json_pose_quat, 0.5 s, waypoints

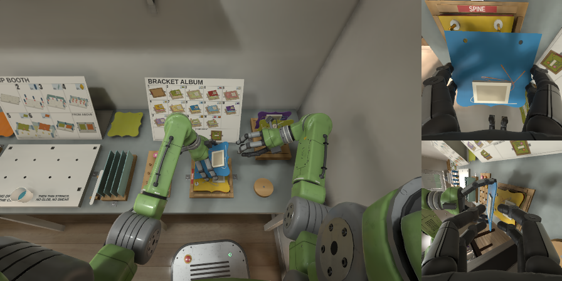R 459 -158 176, 7 83 -55, 8 -55 -83, 20, tips 18 -18 146, 18 18 146, -18 18 146, -18 -18 147. L 453 -40 107, -3 -40 -91, 100 -10 1, 126, tips 18 74 146, 18 -73 146, -18 -73 146, -18 74 146. Base. Head -5 57. Camera 103 -7 799, 54 -5 -84, -9 -100 0
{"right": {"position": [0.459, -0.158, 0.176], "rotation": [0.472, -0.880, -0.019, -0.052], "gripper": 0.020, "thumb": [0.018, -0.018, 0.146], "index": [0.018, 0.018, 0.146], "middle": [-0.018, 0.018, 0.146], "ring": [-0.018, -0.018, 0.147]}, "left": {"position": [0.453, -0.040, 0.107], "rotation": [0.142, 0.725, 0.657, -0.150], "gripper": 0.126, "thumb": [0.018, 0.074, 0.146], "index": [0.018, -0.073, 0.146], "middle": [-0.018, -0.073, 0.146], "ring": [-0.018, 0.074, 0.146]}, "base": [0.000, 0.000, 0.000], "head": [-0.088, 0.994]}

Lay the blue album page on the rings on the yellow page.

{"right": {"position": [0.468, -0.183, 0.190], "rotation": [0.416, -0.904, -0.069, -0.067], "thumb": [0.019, -0.018, 0.146], "middle": [-0.018, 0.019, 0.147], "ring": [-0.018, -0.019, 0.147]}, "left": {"position": [0.427, -0.054, 0.073], "rotation": [0.021, 0.739, 0.674, -0.022], "gripper": 0.116, "thumb": [0.018, 0.064, 0.149], "index": [0.018, -0.061, 0.149], "middle": [-0.018, -0.059, 0.150], "ring": [-0.018, 0.058, 0.150]}}
